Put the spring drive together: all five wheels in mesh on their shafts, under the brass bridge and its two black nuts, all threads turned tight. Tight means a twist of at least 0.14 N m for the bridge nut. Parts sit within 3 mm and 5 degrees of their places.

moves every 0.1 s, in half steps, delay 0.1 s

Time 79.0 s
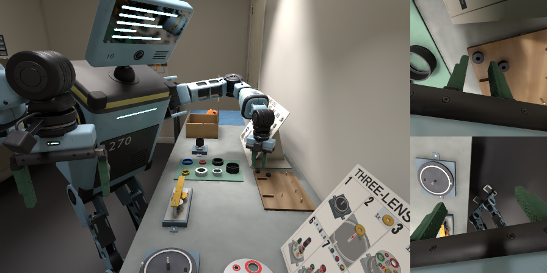C520 R441566344500600500404500471110e368536342 L559622485499600500586501449033e536544555

L498524502
L500528502e502520500
L502524500
L500514500
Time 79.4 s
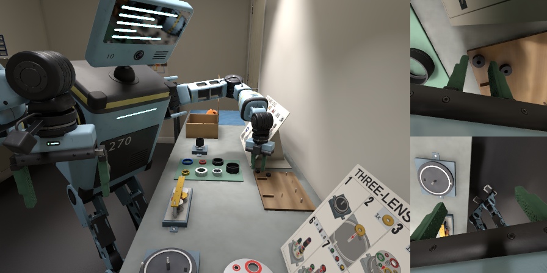C520 R441567344500600500404500471110e368537341 L559627485500600501586500449033e537547555

hold
hold
L500500500498500500467
hold
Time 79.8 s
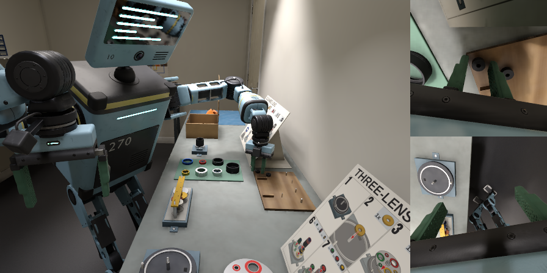C520 R441566344500600500404500471110e368537341 L559628485500600501586500449033e537547555

hold
hold
hold
hold
L500476500
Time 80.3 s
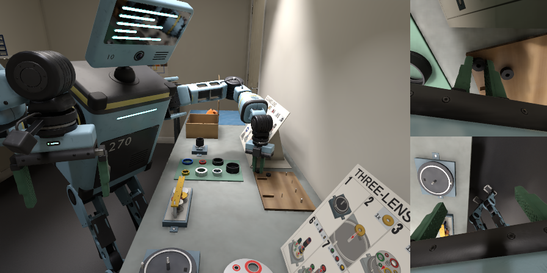C520 R441566344500600500404500471110e368537341 L559628485500600500586500449020e537547555

L498450498500502500500
L487426490500508500500
L475414478502512500500
L459420460502514500500
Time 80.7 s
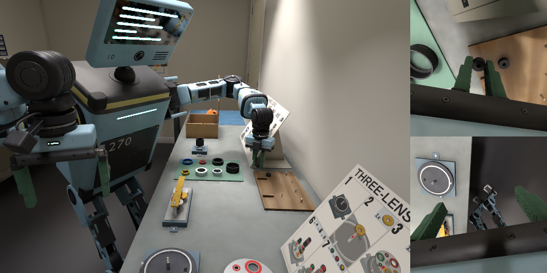C520 R441566344500600500404500471110e368537341 L557615484500600499584499446020e536543556

L442440441500516500500e510464461
L431464431500516500500e514466445
L426484424500516500500e516472432
L422498424500516502500
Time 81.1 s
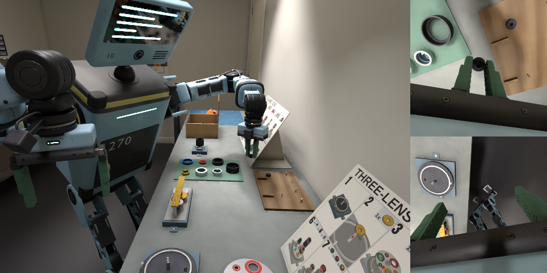C520 R441566344500600500404500471110e368537341 L544604470501600500577499436020e539536545

L422500424500514502500
L423498422500514500500
L422502424500516500500e505480410
L423500422498516500500
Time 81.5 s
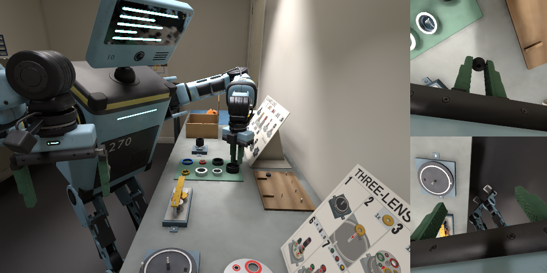C520 R441566344500600500404500471110e368537341 L529604456501600501571500429020e541534531

L425500422500516502500
L424502424500516502500
L424500424498516500500e480492402
L422500424498514500500e472490401
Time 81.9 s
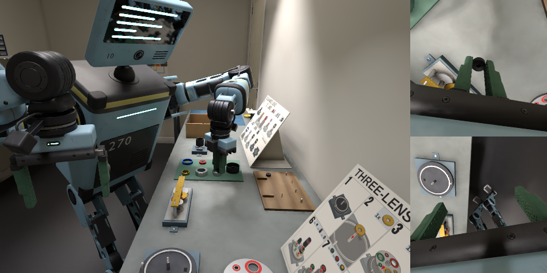C520 R441567344500600500404500471110e368536341 L510604437500600501560500420020e538531504

L423498422500514500500
L425500422500516500500
L424502424500516500500
L426504426500516500500e452506414
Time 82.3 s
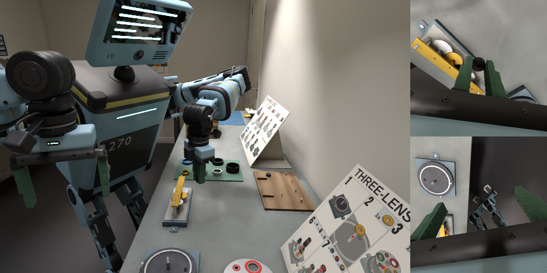C520 R441566344500600500404500471110e368536341 L492604420501600501550500413020e529531482

L429506431498514500500e449506422
L447514448498510502500e462512444
L468522469500506502500
L488514486
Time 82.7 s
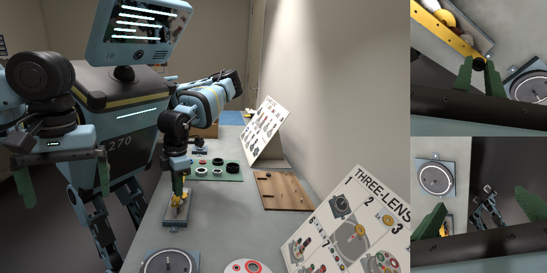C520 R441567344500600500404500471110e368536341 L479606408501600501542500409020e522533470

hold
hold
hold
L502506500500498500500
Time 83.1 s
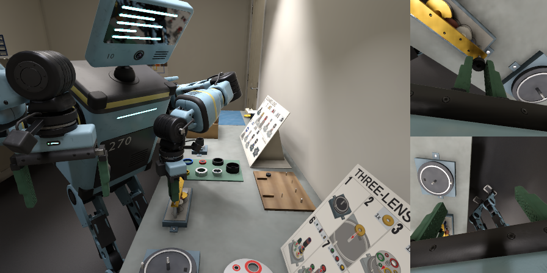C520 R441566344500600500404500471110e368536341 L478608406500600501541500409020e520534468

L504510499500494500500
L502512498
L500510500
L500512500
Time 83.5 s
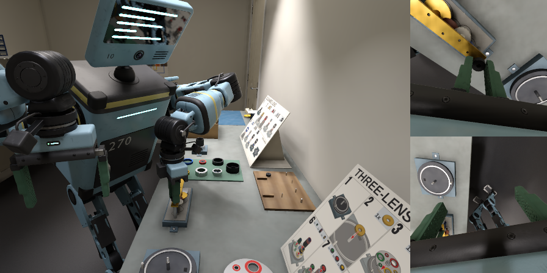C520 R441566344500600500404500471110e368536341 L478610406500600501544500410020e520535468

L500512500500508500500
L500508500500546500500
L500504500500588500500e504512501
L500504502500606500500
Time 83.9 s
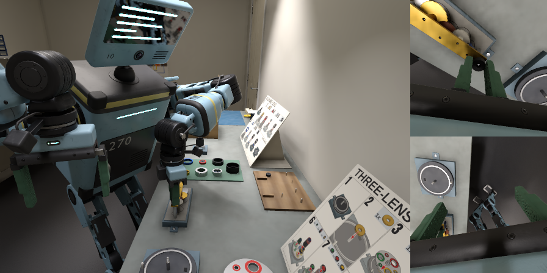C520 R441566344500600500404500471110e368536341 L478611406500600500521500402020e521537468

L500504502500610500500
L500504502500612500500e504514501
L500504502500612498500
L502504502500612498500
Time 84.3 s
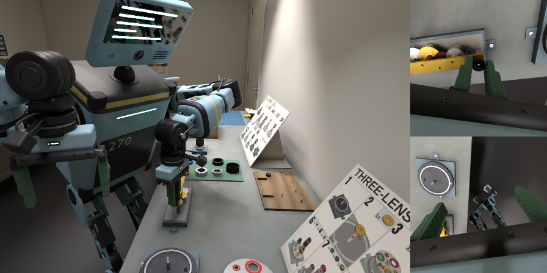C520 R441566344500600500404500471110e368536342 L478611406500600500442500418020e522540468

L502504502502612500500e504514501
L502504502502610500500
L502504502502610498500
L502504502502612498500e502512500
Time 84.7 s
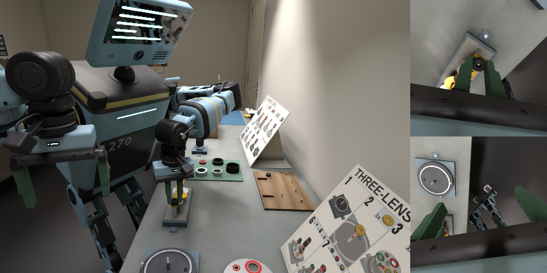C520 R441567344500600500404500471110e368537341 L478611406500600500402500478020e523543468

L502504502502612498500
L504504503500610498500e502510500
L504504503500610498500
L504504503500612498500e500504500
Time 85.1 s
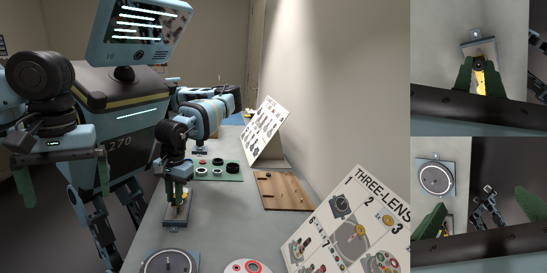C520 R441567344500600500404500471110e368537341 L478611406500600500425500566020e523546469

L504504501502612498500
L504504501502610498500
L504504501500610498500e502508500
L504504501500612498500
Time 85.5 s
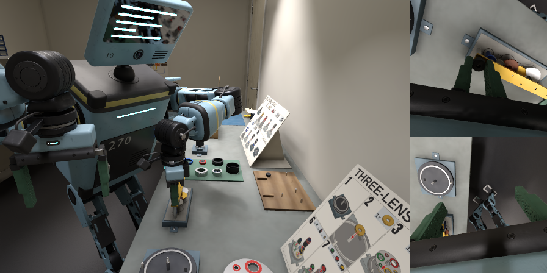C520 R441566344500600500404500471110e368536342 L478611406500600500498500600020e523547468

L504504501500612498500
L502504500500610498500e500506500
L502504500502610498500
L502504500502612498500
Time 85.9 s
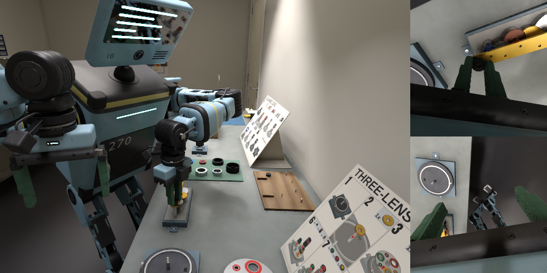C520 R441566344500600500404500471110e368536342 L478611406500600500573500568020e523549468

L502504500500612500500e502506500
L502504500500610500500
L502504500500602498500
L502504500500564498500e500502500
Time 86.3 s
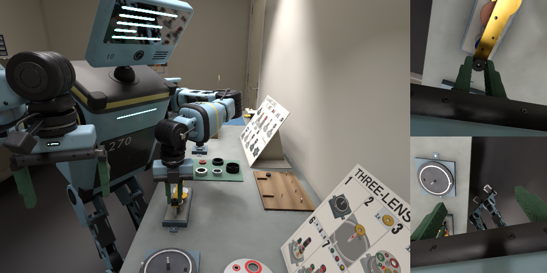C520 R441566344500600500404500471110e368537341 L478611406500600500600500492020e524550468

L502504500500524500500
hold
hold
L502502500500454500510
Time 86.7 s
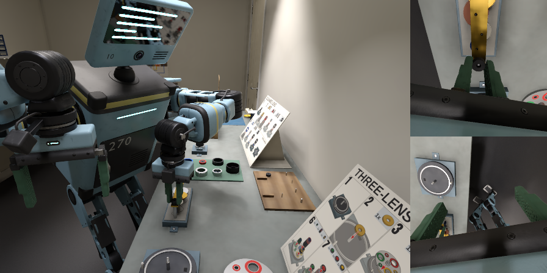C520 R441566344500600500404500471110e368537341 L478611406500600500596500473020e524550468

L502500500500408500507e498490500
L502498500500392500500
L500498500500390500500
L500502502500390500500e500496500
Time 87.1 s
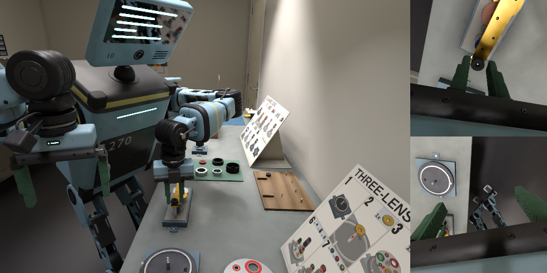C520 R441566344500600500404500471110e368536342 L479611406500600500596500527027e524548469

L500500500500390500500
L500498500500390500500e500488502
L500498500500390500500
L500500500498390500500
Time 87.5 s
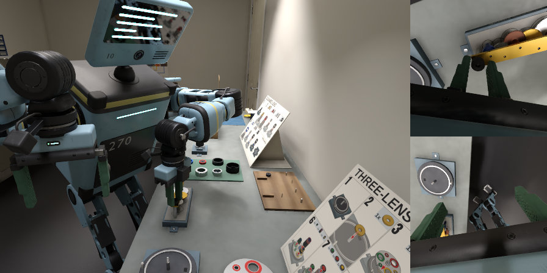C520 R441566344500600500404500471110e368536342 L479611406500600501544499590027e523547468

L500502500498390500500e500494500
L500500500500390502500
L500500500500390502500e498488500
L500500500500390500500
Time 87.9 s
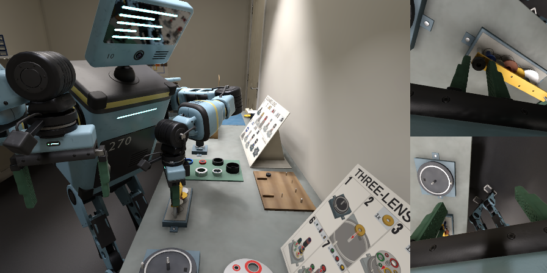C520 R441566344500600500404500471110e368536342 L478611406500600500453500588027e523545468

L500500500500390500500
L500500500500390500500e498490500
L500500500500390500500
L498500500500392500500
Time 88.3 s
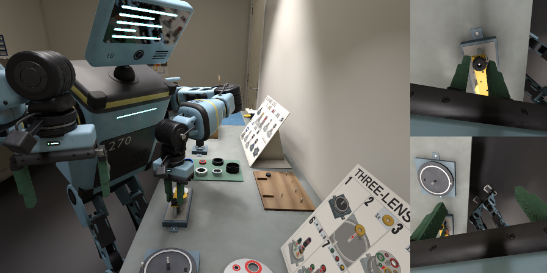C520 R441566344500600500404500471110e368536342 L479611406500600500406500534027e523544468

L498500502498392502500e498488500
L500498500498390500500
L500498500500390500500
L500500500500390502500e496484499
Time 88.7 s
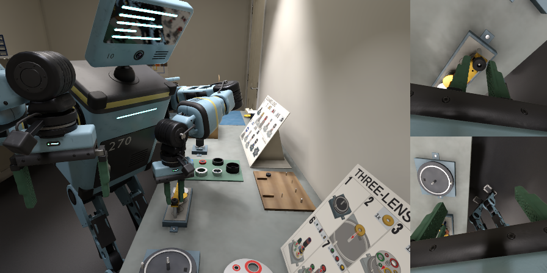C520 R441566344500600500404500471110e368536341 L478611406501600500417501444027e522541468

L500502500500390502500
L500500500500390500500
L500500500500390500500
L500500500498390500500e494482499
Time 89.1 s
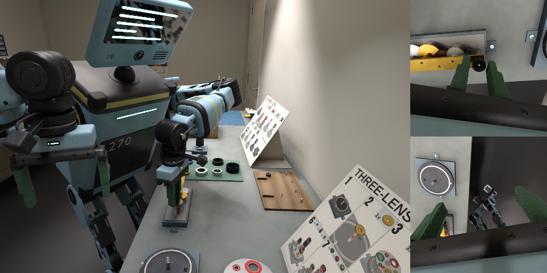C520 R441566344500600500404500471110e368537341 L478611406500600501486501401027e521538468

L500500500498398500500
L500498500500438500500
L500502500500486500473
L500500498500542500500
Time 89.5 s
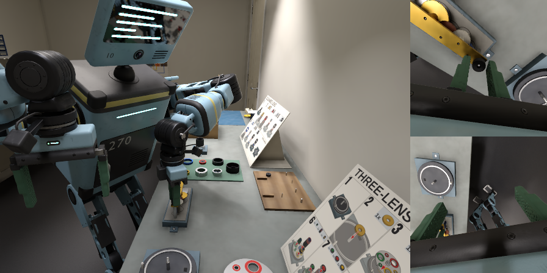C520 R441566344500600500404500471110e368536342 L478611406501600500543500410027e521536468

L500500500500588500500e506510503
L500500500500608500500
L500500500502610500500e504514501
L500500502502610500500
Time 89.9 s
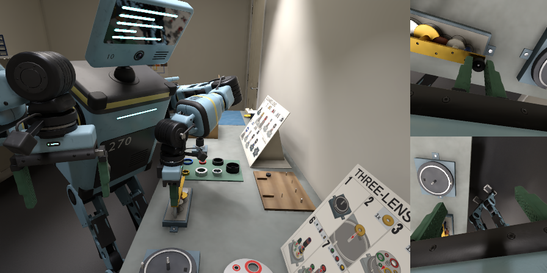C520 R441567344500600500404500471110e368536341 L478611406500600500480500402020e522539468

L500500502500610500500
L500500502500610500500e504512501
L500500502500610498500
L502500502500610498500
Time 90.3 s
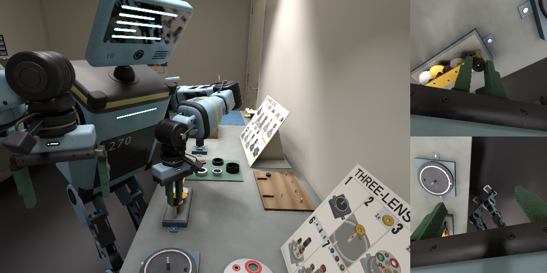C520 R441567344500600500404500471110e368537341 L478611406500600500419500441020e522541468

L502500502502610498500e502510500
L502500502502610498500
L502500502502610498500e500504500
L502500502502610498500
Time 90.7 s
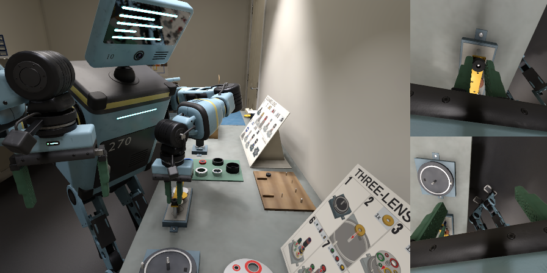C520 R441566344500600500404500471110e368537341 L478611406500600500402500520020e523544468

L502500502500610498500
L504500503500610498500e502508500
L504500503500610498500
L504500503500608498500e500502500
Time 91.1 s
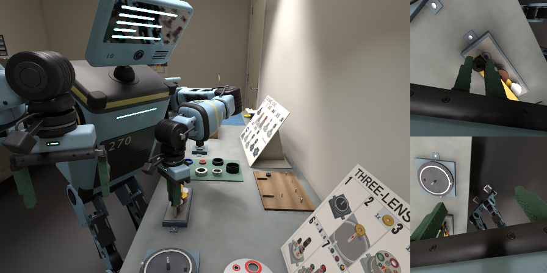C520 R441567344500600500404500471110e368537341 L478611406500600500459500591020e523547468

L504500503502608498500
L504500501502610498500
L504500501500610498500e502508500
L504500501500610500500
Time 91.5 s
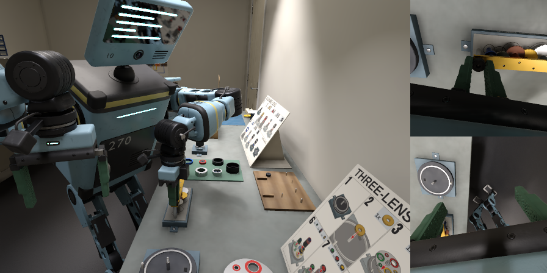C520 R441566344500600500404500471110e368536341 L478611406500600500540500592020e523548468

L504500501500610500500e502502502
L504500501500610498500
L502500500500608498500
L502500500500608498500e502506500
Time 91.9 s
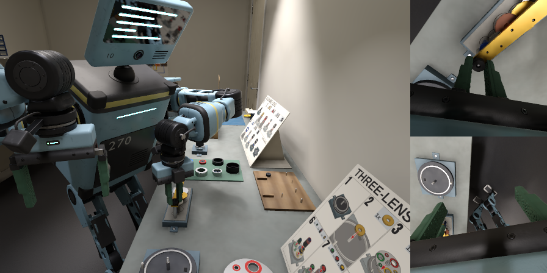C520 R441566344500600500404500471110e368536342 L478611406500600500595500532020e524549468

L502500500500602500500
L502500500500564500500
hold
L502500500500504500500
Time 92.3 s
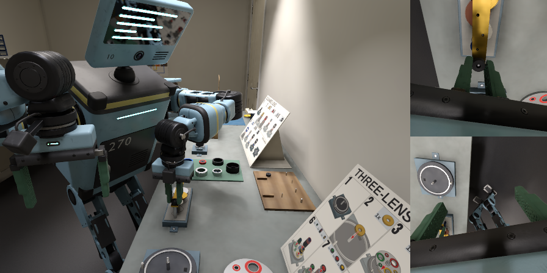C520 R441566344500600500404500471110e368537341 L478611406500600500597500474020e524550469

hold
hold
L502500500500452500510e498490500
L502500500500406500507
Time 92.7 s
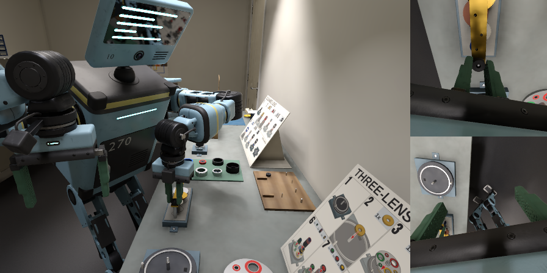C520 R441566344500600500404500471110e368537341 L478611406500600500596500472020e524550469

L502500500500390500500
L500502500500390500500e498494498
L498500500500390500500
L498500500500390500500e498490500
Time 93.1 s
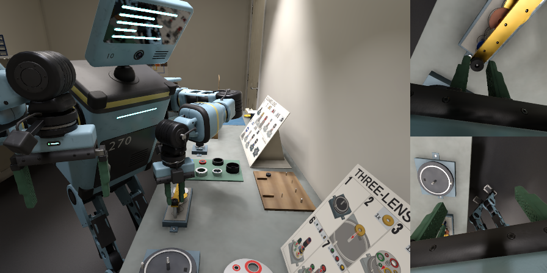C520 R441567344500600500404500471110e368537341 L479611406500600500583499556027e524549468

L500500500500390500500
L500498500498390500500
L500500500498390500500e500494500
L500500500500390502500
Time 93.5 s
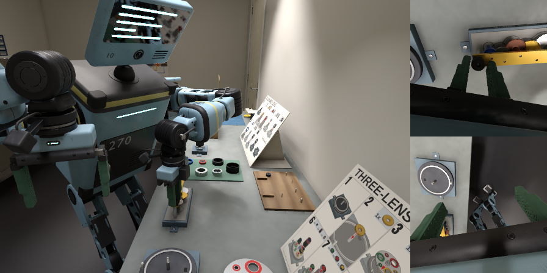C520 R441566344500600500404500471110e368536342 L478611406501600500524500597027e523548468

L500500500500390502500e500492500
L500500500500390500500
L500500500500392500500e496488497
L500498500500390500500
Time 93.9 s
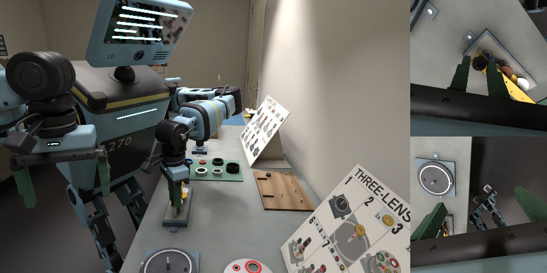C520 R441566344500600500404500471110e368537341 L478611406500600500436500577027e523545468

L500500500500390500500
L498502500500390500500e498492500
L500500500498390500500
L500498500498390500500e498484502
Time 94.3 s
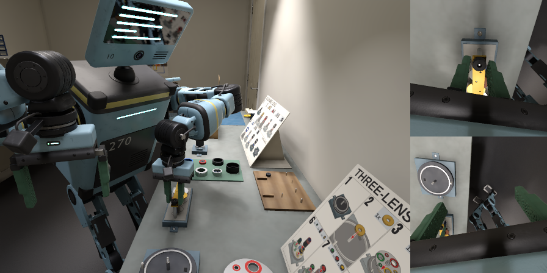C520 R441566344500600500404500471110e368536341 L478611406500600501401500514027e523544468

L500500500500390502500
L500500500500390502500e498488500
L500502500500392500500
L500498500500392500500
